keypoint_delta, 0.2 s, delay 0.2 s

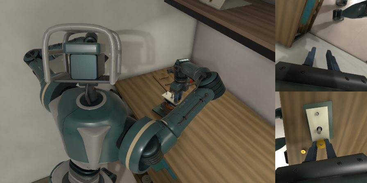R 218 791 940, 0 100 0, 67 0 74, 25. L -224 709 1037, 0 100 0, -75 0 -66, 32. Base. Camera 930, 0 62 78, 100 -1 0

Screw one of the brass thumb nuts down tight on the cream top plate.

R501500500482500504518500496 L500500500 B500500500
